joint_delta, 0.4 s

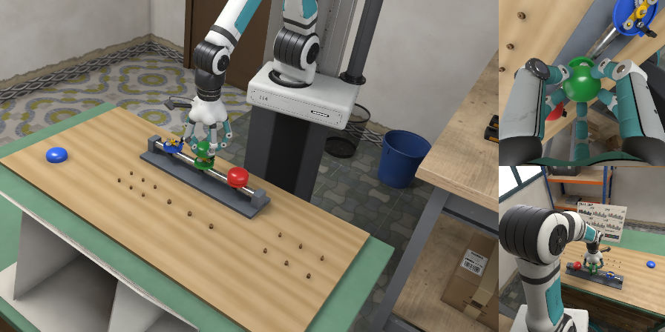R joints 17 11 126 1 43 -168, 452 -118 129, 0 1 -100, -87 50 0, 48, tips 0 -32 146, 31 -10 146, 19 26 146, -19 26 146, -31 -10 146. Torso joints 602. Base. Camera 1397 268 812, -78 -21 -58, -34 93 12

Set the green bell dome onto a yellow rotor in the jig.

R499506501497493504485t500513495i482506492m490486492r511484491l518506492 B500500500
